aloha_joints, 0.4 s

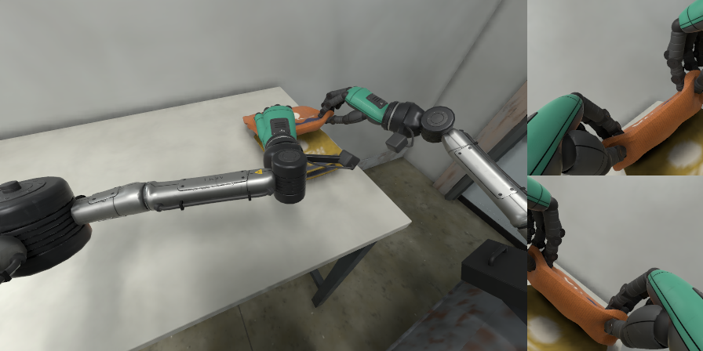R joints 40 49 -23 94 100 -33 -43, 646 -204 102, 47 46 -75, 58 47 66, 4, tips 15 45 124, 22 62 127, 4 66 125, -13 57 121, -27 59 109. L joints 78 14 -85 101 -11 -86 89, 597 -77 101, 66 -2 -75, -75 -4 -66, 5, tips 15 -44 124, 22 -62 127, 4 -65 125, -12 -56 122, -28 -58 109. Torso joints 180. Base. Head -4 36. Camera 176 -6 422, 67 -6 -74, -7 -100 1
[1.354, 0.245, -1.488, 1.757, -0.199, -1.503, 1.546, 0.05, 0.015, -0.044, 0.124, 0.022, -0.062, 0.127, 0.004, -0.065, 0.125, -0.012, -0.056, 0.122, -0.028, -0.058, 0.109, 0.693, 0.854, -0.400, 1.640, 1.749, -0.581, -0.747, 0.04, 0.015, 0.045, 0.124, 0.022, 0.062, 0.127, 0.004, 0.066, 0.125, -0.013, 0.057, 0.121, -0.027, 0.059, 0.109, 0.180, 0.000, 0.000, 0.000, -0.068, 0.630]

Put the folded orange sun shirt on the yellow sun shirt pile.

[1.333, 0.226, -1.541, 1.778, -0.246, -1.552, 1.584, 0.00, 0.017, -0.063, 0.115, 0.020, -0.046, 0.121, 0.004, -0.061, 0.124, -0.012, -0.056, 0.122, -0.028, -0.058, 0.109, 0.561, 0.882, -0.330, 1.704, 1.804, -0.538, -0.817, 0.00, 0.017, 0.065, 0.116, 0.020, 0.047, 0.122, 0.004, 0.062, 0.124, -0.013, 0.058, 0.121, -0.027, 0.059, 0.109, 0.179, 0.000, 0.000, 0.000, -0.069, 0.631]
